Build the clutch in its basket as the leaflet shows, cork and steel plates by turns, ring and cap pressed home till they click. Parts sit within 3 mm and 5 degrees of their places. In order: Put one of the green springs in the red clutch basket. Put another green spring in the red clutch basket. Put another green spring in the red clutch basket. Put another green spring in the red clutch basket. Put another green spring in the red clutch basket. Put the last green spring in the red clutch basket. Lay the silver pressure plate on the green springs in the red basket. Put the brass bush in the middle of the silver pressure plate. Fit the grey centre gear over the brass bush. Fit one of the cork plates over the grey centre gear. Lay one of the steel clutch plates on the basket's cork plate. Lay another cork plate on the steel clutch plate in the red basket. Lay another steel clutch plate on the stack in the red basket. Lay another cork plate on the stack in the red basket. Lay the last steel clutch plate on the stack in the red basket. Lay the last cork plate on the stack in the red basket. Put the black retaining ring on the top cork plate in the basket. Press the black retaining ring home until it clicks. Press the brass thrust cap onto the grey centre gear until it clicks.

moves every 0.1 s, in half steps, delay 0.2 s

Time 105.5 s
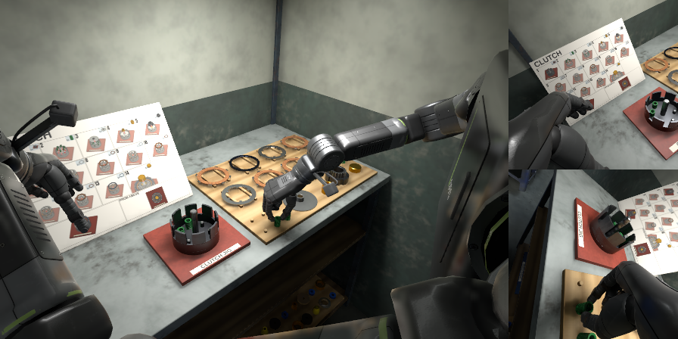C532 R518644417497599514402500481004t515532624i516558626m506544573r490540564l479539558e617580435 L428588356529594517551500414096t515512623i521394624m504394625r487393622l472396602e473581279

Rt501509497i502491497m500500497l501500497
Rt500507498i501492498m500500497r500500497l500500498
Rm500500497l500500498
Rm500500497r500500497l500500498
Rt501508498m500500497r500501498l500501498
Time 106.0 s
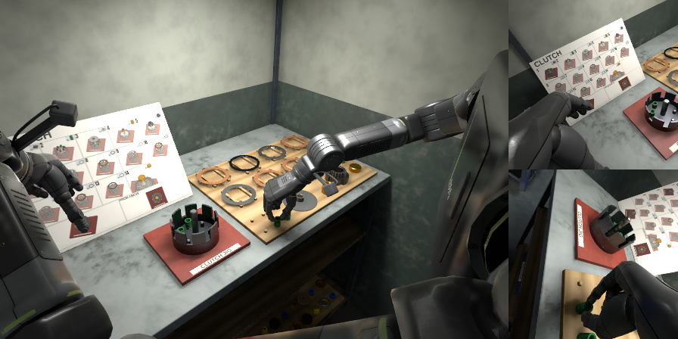C532 R518644417497599514402500481004t515532624i516558626m506544569r490540560l479540555e617580435 L428588356529594517551500414096t515512623i521394624m504394625r487393622l472396602e473581279

hold
R501490498m500501497r499501499l500501499
R501474498
R488456495500496500500r499501499l500501499
R470444485500490500500
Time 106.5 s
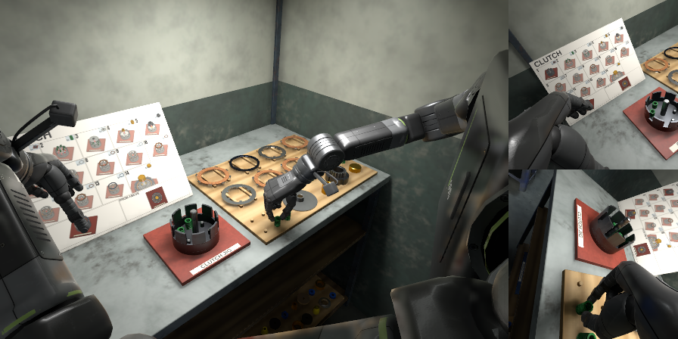C532 R518643417497599514402500481004t515532624i516558626m506545564r490541558l479541552e617580435 L428588356529594517551500414096t515512623i521394624m504394625r487393622l472396602e473581279

R449434475500484500500
R433426467500480500500
R419424464500478500500
R412434459500476500500
R405452455500472500500
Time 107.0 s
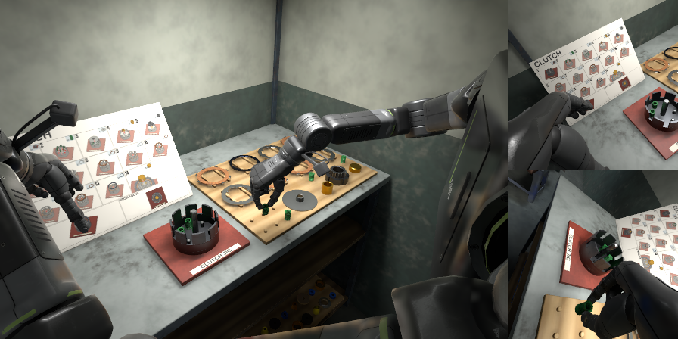C532 R507628412496599513405500470004t515532624i516558626m506545563r490542557l478542552e609579437 L428588356529594517551500414096t515512623i521394624m504394625r487393622l472396602e473581279

R400468452500470500500
R400482452500470502500i501491497r500501499
R405492455500472502500t502510497i502489496
R419496462500476502500t502512496i502487495
R442496471500482502500t502514496i503486495
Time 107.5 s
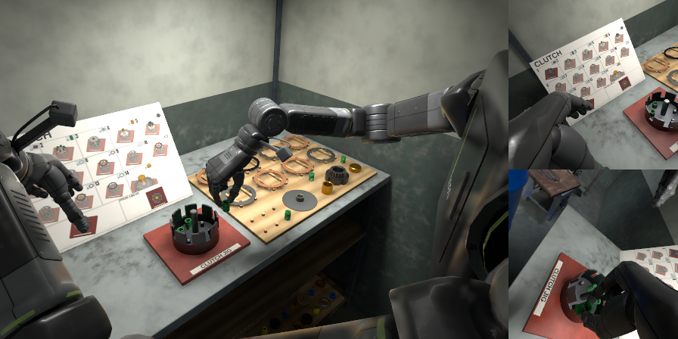C532 R485619402493599512414500449004t515532624i516558626m506545563r490542557l478542552e581582433 L428588356529594517551500414096t515512623i521394624m504394625r487393622l472396602e473581279

R467498483500490502500t502516495i503485494m500500499
R488498493t502518495i503484494
Rt501512497i501489496l500500499
Rt501508498i500493498
hold
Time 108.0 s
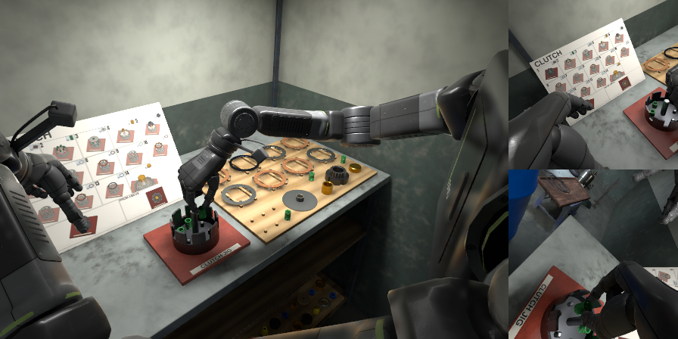C532 R471619396491599511422500438003t516533624i517557626m506545563r490543556l478542551e567582428 L428588356529594518551500414096t515512623i521394624m504394625r487393622l472396602e473581279

R502500500m500500501l501500500
R500510502498500500500t501507498
R499524504497500503500
R497546505495500503500
R499562504497500503500
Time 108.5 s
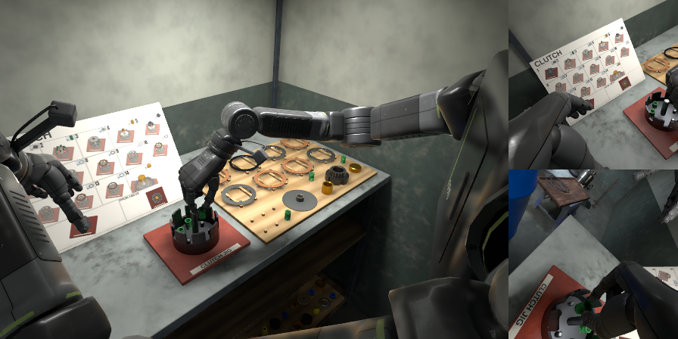C532 R471621396491599510421499438004t516533624i516558626m507545563r490543556l478542551e567583428 L428588356529594518551500414096t515512623i521394624m504394625r487393622l472396602e473581279

R500566502499500502500
R502554500
R502540500
R502528500
R502512500
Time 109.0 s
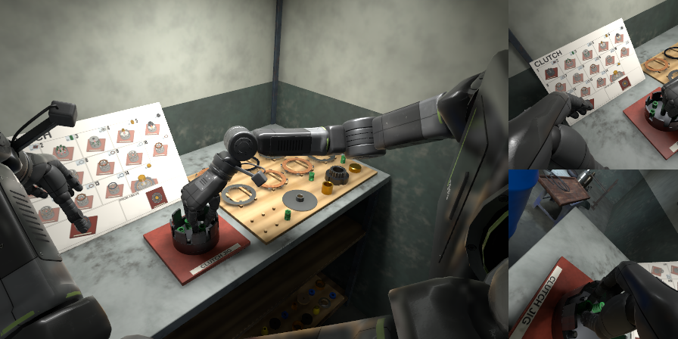C532 R471634397489599508421496438004t516532624i516558626m507545563r490543556l478542551e569588425 L428588356529594517551500414096t515512623i521394624m504394625r487393622l472396602e473581279

Rt500508498i501491497l500500501
R502502501t501510497i502489496
Rt501512496i502487495m500500499
Rt501514496i502486495
Rt500507498i501493498
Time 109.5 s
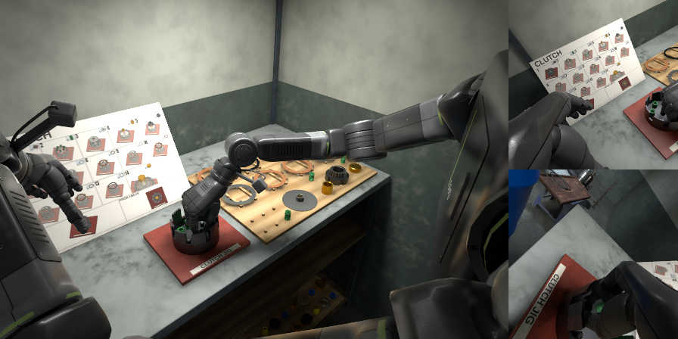C532 R471637396489599508422496438004t516532624i516558626m507545563r490543556l478542551e569590424 L428588356529594518551500414096t515512623i521394624m504394625r487393622l472396602e473581279

Rt500500501i500501500m500500501
Rt500499500i500501500m500500501
Rt500498500i500502500
Rt500498499i499502500
Rt500497500i499503500
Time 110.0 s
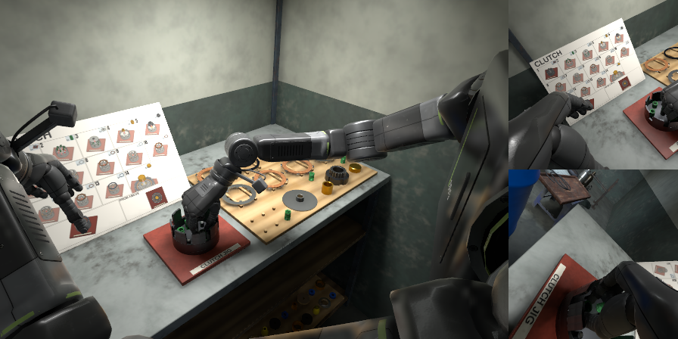C532 R471638396488599509422496438006t515531625i516559626m507545564r490543556l478542551e569590424 L428588356529594518551500414096t515512623i521394624m504394625r487393622l472396602e473581279

Rt500497500i499506500m500498503r500498504l501498502
Rt500499500m500499504l500499503
Rm500497505r500498509l500499504
Rm500500506r500499509l500499503
R501494504l501498503
